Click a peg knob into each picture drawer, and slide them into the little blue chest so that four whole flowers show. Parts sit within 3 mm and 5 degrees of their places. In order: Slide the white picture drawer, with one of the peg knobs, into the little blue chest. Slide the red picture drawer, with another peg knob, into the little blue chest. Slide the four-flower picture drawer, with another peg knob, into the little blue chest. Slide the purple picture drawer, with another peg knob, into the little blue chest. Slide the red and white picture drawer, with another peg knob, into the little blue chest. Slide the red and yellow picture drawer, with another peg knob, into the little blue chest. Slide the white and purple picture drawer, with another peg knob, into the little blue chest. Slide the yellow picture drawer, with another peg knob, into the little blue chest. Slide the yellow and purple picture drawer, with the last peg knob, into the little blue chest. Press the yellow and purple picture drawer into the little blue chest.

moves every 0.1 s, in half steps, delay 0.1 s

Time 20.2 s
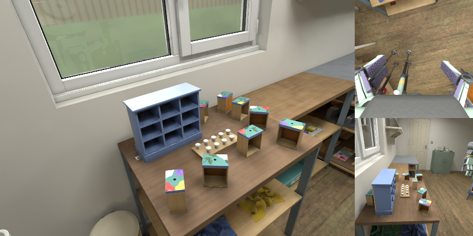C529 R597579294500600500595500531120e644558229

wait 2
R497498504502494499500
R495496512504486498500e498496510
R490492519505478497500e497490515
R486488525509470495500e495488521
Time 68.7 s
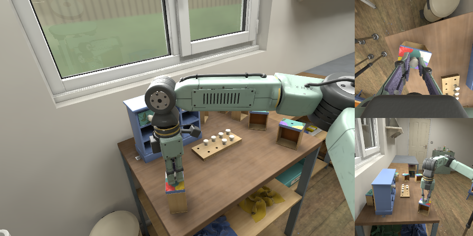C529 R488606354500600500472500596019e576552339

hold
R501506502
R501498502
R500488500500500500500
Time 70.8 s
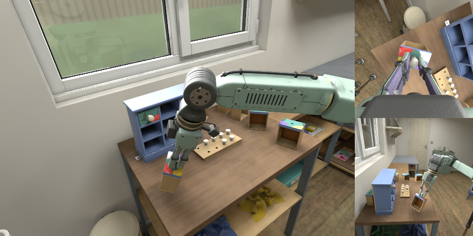C529 R491598362468592522497476597019e598556330

R514502531517518532500e555536468
R513504529517518532500e554548469
R514504531516518530500e544550472
R514504531516518530500
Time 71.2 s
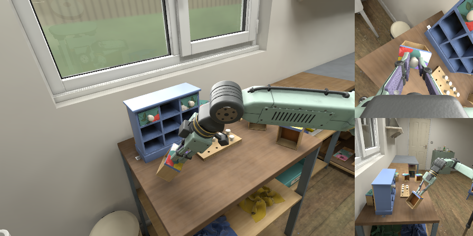C529 R493598368452579538517465592019e610564324

R515506533517518532500
R514506531517518532500
R514504531517518532500
R514504531519518531500
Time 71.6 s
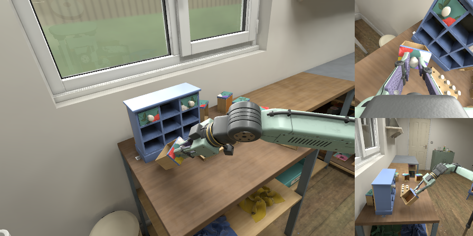C529 R496599375442562553537461584019e617578318

R514506531519518531500
R513506529517518532500
R513506529517520532500
R514506526517520532500
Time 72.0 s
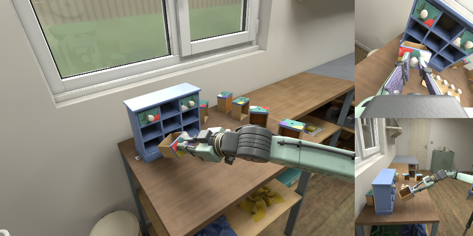C529 R499601381439541568556462574019e620598312

R511506526519518531500
R511504526519518531500
R510504524515518528500e455608454
R509504520515516528500e448598453
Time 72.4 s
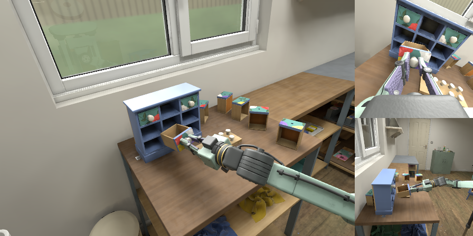C529 R502602387442518579573468561019e614624304

R507504517514514522500
R505502513511512517500
R502500508506506511500
hold
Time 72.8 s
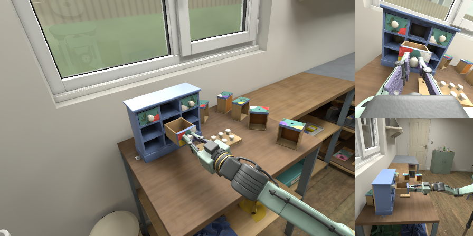C529 R503602390449502586583475550019e605641296

hold
hold
R497500504501502502500
R496500509503502501500
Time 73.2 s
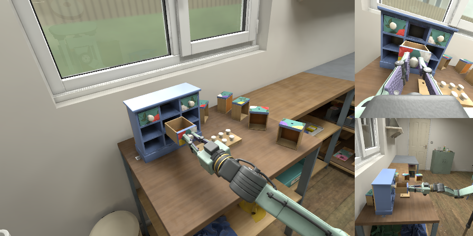C529 R503602391449500586584476549019e603642295

R491500514
R491500516
R489500517
R491500516501500502500
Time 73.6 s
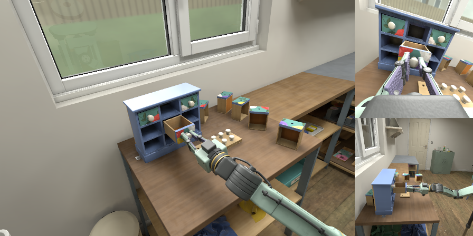C529 R502602394450499587584476548019e601643297

R495500512
hold
hold
hold
R491500516
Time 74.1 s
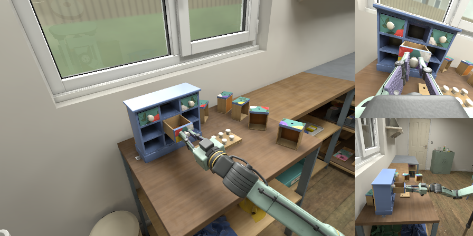C529 R501602396450498587584477548019e599643298

R481500533
R471502552
R466502559
R464502560e467480549
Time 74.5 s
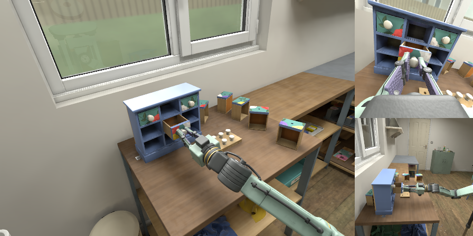C529 R497603402450498586584477549019e596642303

R467502554
R475500543
R483502532
R487502523
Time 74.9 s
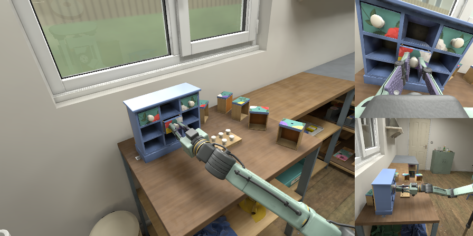C529 R490603414450498586584477549019e589638313

R491500516
hold
hold
hold
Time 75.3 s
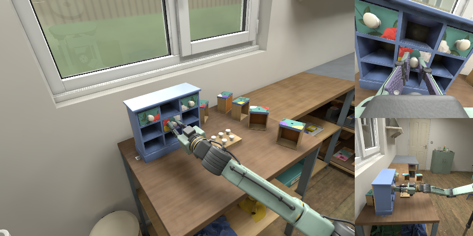C529 R489602416450498586584477549019e588637314

R497504506499500498514
R497504506499500498511
hold
hold
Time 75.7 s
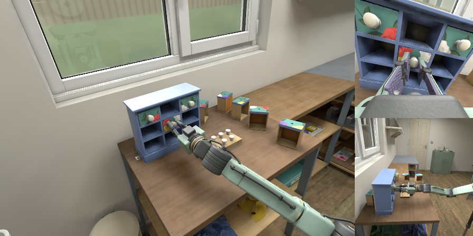C529 R489602416450498586584477549019e588637315

hold
hold
hold
R497500499
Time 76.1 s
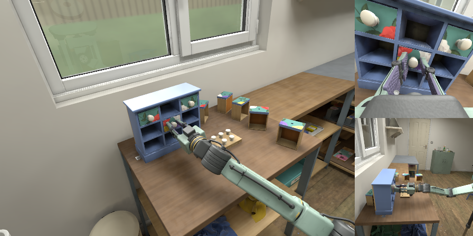C529 R489603417450499586584476549030e588636315

hold
hold
R505500488
R512500476
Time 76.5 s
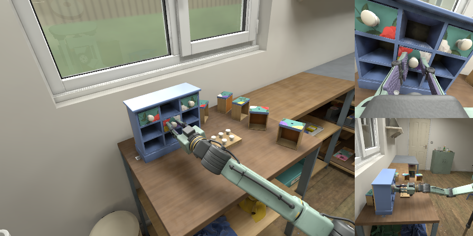C529 R489603417450499586584476549030e588636315

R524500460
R529500453
R531500447493504499500e530510468
R530500446486506499500e530498480
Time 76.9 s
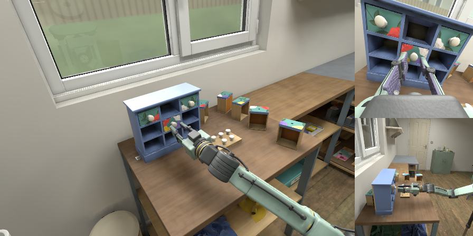C529 R493603408450499587584477548030e592640309

R529500444478508496500
R531500443472510494500
R528500442468512495500
R528502442463514495500
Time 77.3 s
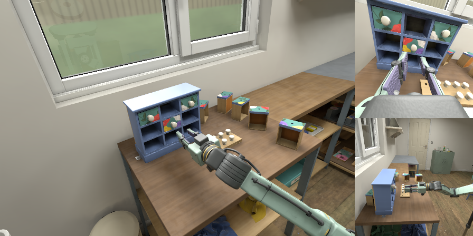C529 R500603396456514588587482546030e597639306

R528502442460514494500e505464536
R528500442460514494500e502458542
R527500440462514493500e494458544
R525500441460514494500e488458545
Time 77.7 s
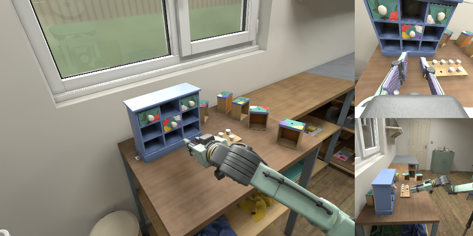C529 R505603384465539585591491541030e598633312

R526500443460514494500e482458546
R526500443460514494500e482454546
R523500445462514493500e493438547
R523500445460514492500e507418546
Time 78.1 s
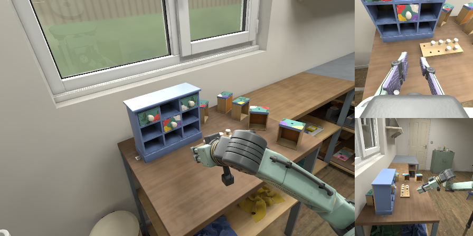C529 R511603372474561575594498534030e596625320

R524500447460516492500e511412542
R523500449460516494500e515412533
R520500453460514494500e513420525
R520500457462514493500e514422518
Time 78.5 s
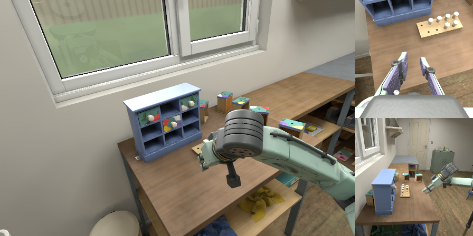C529 R515604361484580558597501524030e598609328

R517498459465512494500e516430512
R515498465468512495500e517438507
R512498471471510497500e513446502
R509500479478508498500e511452499
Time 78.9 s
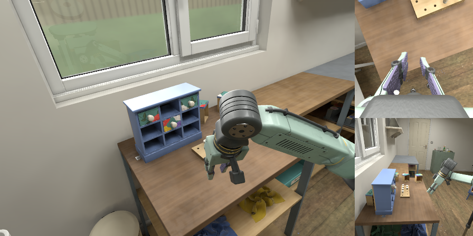C529 R518603353492592538599503515030e601595330

R505500488487504498500e512468498
Re506484499
hold
hold
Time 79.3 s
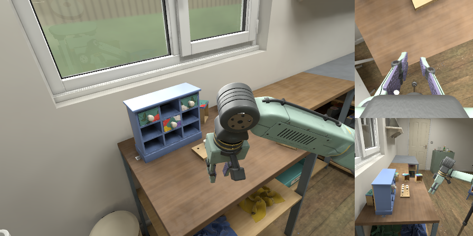C529 R519603351494595531599502513030e603588330

B502498500
B510493500
B521486500
B532478500
B540472500
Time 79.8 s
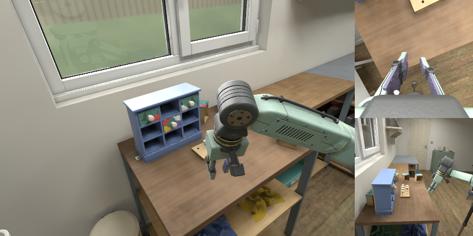C529 R520603355494595532599502513030e603588335

B548467500
B553464500
B555462500
B555462500
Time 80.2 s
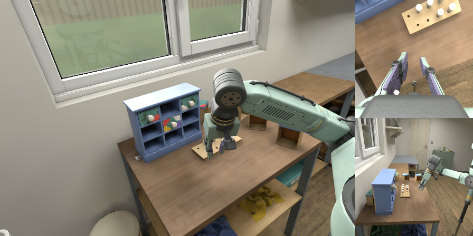C529 R522603382494595531599502513030e606588364

B552464500
B547468500
B540472501
B532478500
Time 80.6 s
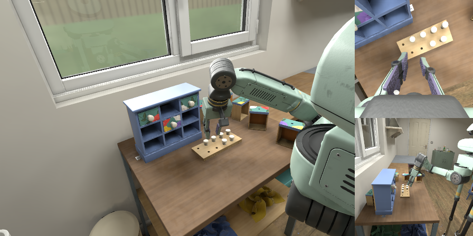C529 R523604405494595531599503513030e607588383

B522485500
hold
hold
hold
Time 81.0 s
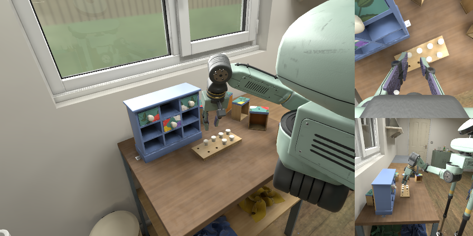C529 R524604417494595531599503513030e608588395

hold
hold
hold
R496510502493502499500e496494502
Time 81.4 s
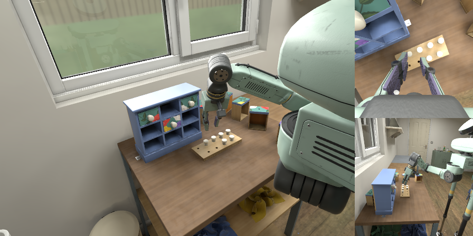C529 R524603416494595531599503513030e608588395

R491520505485506497500e498486505
R489530508478508496500e490474507
R485532510476508497500e490468507
R485534510476508497500e490470507
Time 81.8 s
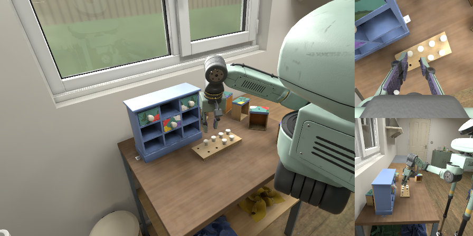C529 R523607417496597522600502509030e607585396

R485534510476508497500e489470508
R487528509476508497500e485476510
R490522507480508497500e487484509
R494512506e491494505
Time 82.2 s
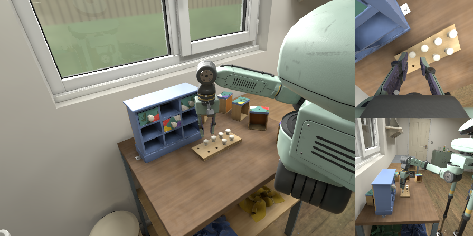C529 R520614419500600505600500503030e605579398

Re498496501
hold
R500498500500500500500
hold
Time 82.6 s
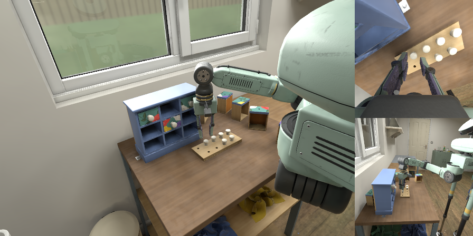C529 R519615420500600501600500501030e603578398

R500502500
R500514500e509488495
R499526498e510474493
R499536498e510472493
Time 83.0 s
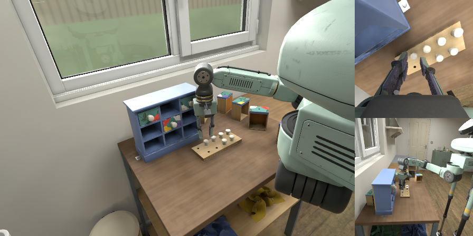C529 R519617420501600500600499501030e604577398

R499540498e508476494
R500532500e511490494
R500528500e504504498
R501518502e502508499
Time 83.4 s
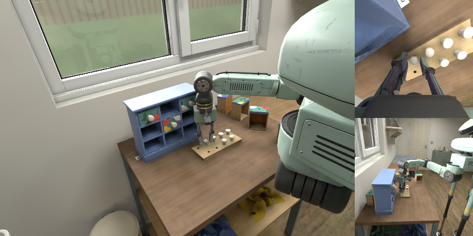C529 R519624419501600500600499501030e605572397

R500510500e502502499
hold
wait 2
R500500500498500501470
hold
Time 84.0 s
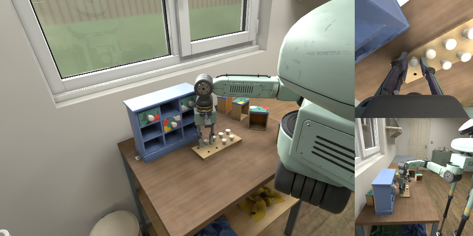C529 R519626419500600500600500501030e606573397

hold
hold
hold
hold
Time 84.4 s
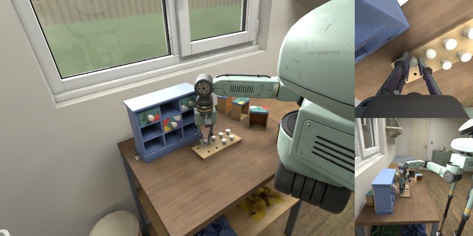C529 R519626419500600500600500501020e606574397

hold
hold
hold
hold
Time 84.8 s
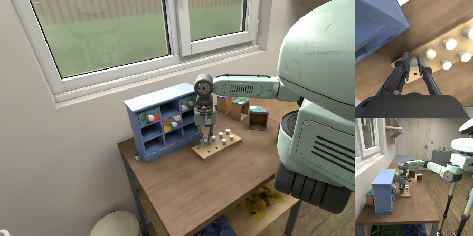C529 R519626419500600500600500501019e606574397

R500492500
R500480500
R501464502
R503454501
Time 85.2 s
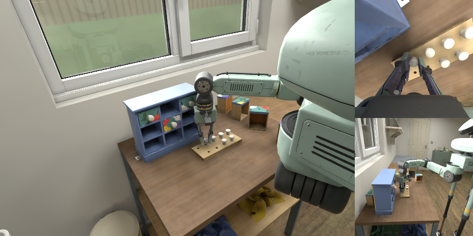C529 R519624419500600500600500501020e606573397

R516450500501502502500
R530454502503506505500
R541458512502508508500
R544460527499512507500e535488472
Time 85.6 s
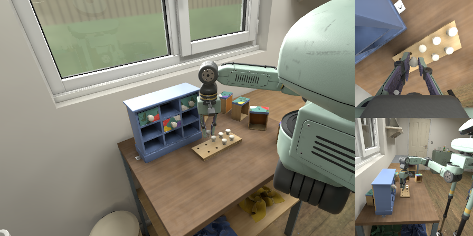C529 R524613420497600501600503498020e611569393

R541462542498514508500
R536464555499516507500
R530466565499518507500
R521466573498520505500
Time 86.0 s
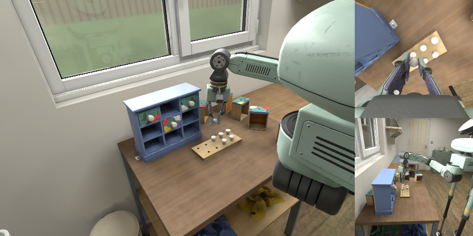C529 R531606429492600501599508488019e614568390

R505468577498520505500e478480514
R492470583500522504500
R477472585501522502500
R463474583500522500500
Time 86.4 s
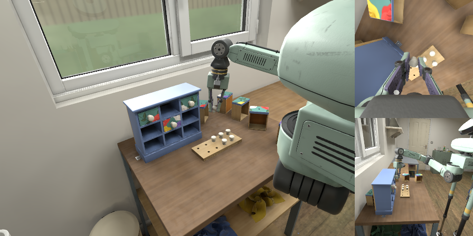C529 R532599446488599500596512473019e610565393

R450474581500524500500
R440476579500526500500e413470537
R431478575500526500500
R425478567499526498500
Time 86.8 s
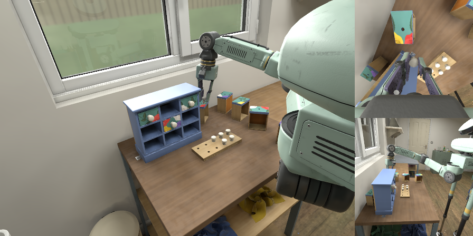C529 R522594462488599500590511457019e594560401

R419482557501526497500
R416482547501526497500
R414486530501526497500
R413488515503526496500
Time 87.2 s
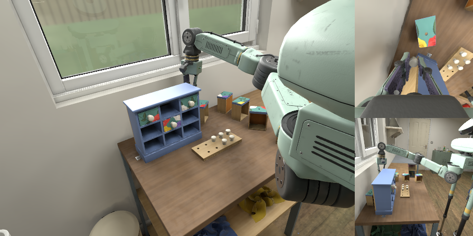C529 R506590473489599500580509441019e571556407

R414492496503524496500e422482499
R418494478502524495500
R421498463500524496500
R422504456500522496500
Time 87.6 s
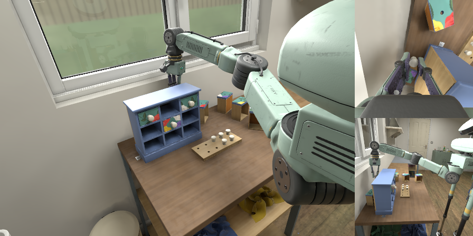C529 R489588472493600503569507428019e554553407

R423510453498520496500
R428514455497518495500
R433518459497518495500e451500492
R436522461497516495500e452500491
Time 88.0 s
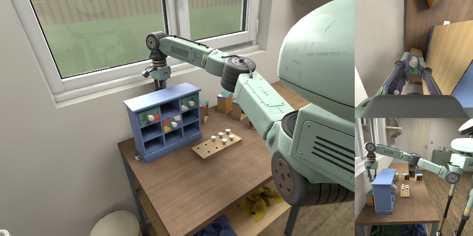C529 R473591462497600502558503419019e544554407

R449522468496512497500
R461522473496508497500
R481514485
hold
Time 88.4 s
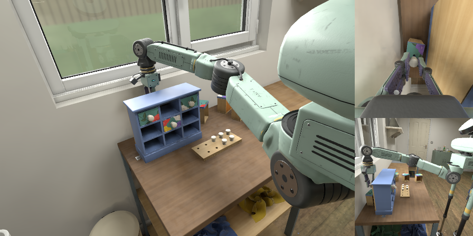C529 R463595456500600500552500414019e535555405

R500500500
hold
R498502501
R499512498
